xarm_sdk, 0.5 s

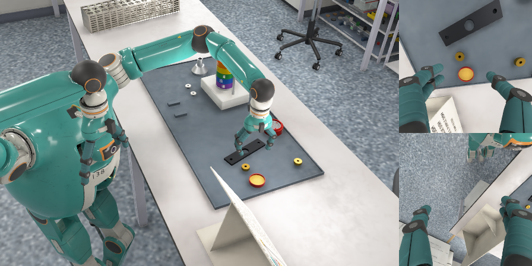R 319 -191 367, 0 0 -100, 1 100 0, 126, tips 0 -75 146, 12 74 147, -12 74 147. L 552 275 120, -1 0 -100, 79 61 -1, 80, tips 0 48 146, 12 -49 147, -12 -48 147. Base. Camera 858 -775 1108, -33 68 -65, 89 45 1
right.set_servo_cartesian([319.1, -191.4, 366.8, -180.0, 0.2, 179.7])
right.set_gripper_position(850)
right.move_thumb(0.0, -74.9, 145.6)
right.move_index(11.5, 73.6, 146.7)
right.move_middle(-11.5, 73.6, 146.7)
left.set_servo_cartesian([552.4, 274.9, 120.1, -179.5, -0.2, 127.8])
left.set_gripper_position(536)
left.move_thumb(0.0, 48.2, 145.6)
left.move_index(11.5, -48.6, 146.7)
left.move_middle(-11.5, -48.4, 146.6)
base.move(0.0, 0.0, 0.0)

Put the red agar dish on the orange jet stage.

right.set_servo_cartesian([319.2, -191.4, 366.8, -180.0, 0.2, 179.7])
left.set_servo_cartesian([580.2, 243.7, 81.2, -179.4, -0.3, 143.1])
left.set_gripper_position(487)
left.move_thumb(0.0, 45.9, 145.6)
left.move_index(11.5, -44.2, 146.7)
left.move_middle(-11.5, -44.0, 146.7)
base.move(-0.1, 0.1, 0.0)
